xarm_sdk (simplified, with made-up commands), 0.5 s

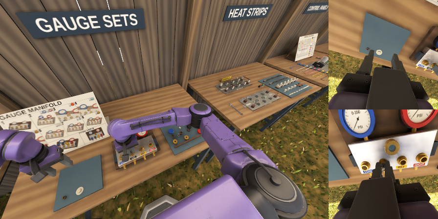R 419 32 71, 0 0 -100, 6 -100 0, 13. L 427 305 143, 0 0 -100, 19 -98 0, 50. Base. Camera 124 -32 644, 64 -28 -72, -40 -92 0
right.set_servo_cartesian([418.9, 32.0, 71.2, 180.0, 0.2, 3.3])
right.set_gripper_position(115)
left.set_servo_cartesian([427.0, 305.5, 142.8, -179.8, 0.1, 11.2])
left.set_gripper_position(453)
base.move(0.0, 0.0, 0.0)

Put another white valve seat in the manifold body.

right.set_servo_cartesian([419.1, 32.1, 69.9, 180.0, 0.2, 3.3])
right.set_gripper_position(250)
left.set_servo_cartesian([427.2, 305.5, 143.0, -179.8, 0.1, 11.2])
